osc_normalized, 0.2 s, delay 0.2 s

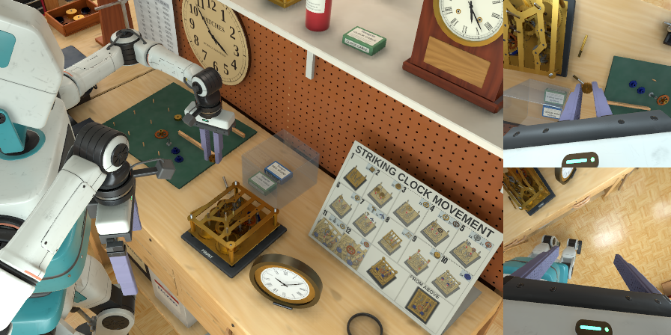R 301 -265 412, 0 0 -100, 0 -100 0, 128. L 454 275 129, 0 0 -100, -87 50 0, 23. Base. Camera 465 -866 1199, 6 71 -70, 100 -10 -1

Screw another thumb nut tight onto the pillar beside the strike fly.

[0.000, 0.000, 0.000, 0.000, 0.000, 0.000, -1.00, 0.119, -0.150, 0.012, -0.001, -0.009, 0.440, 0.79, 0.000, 0.000, 0.000]
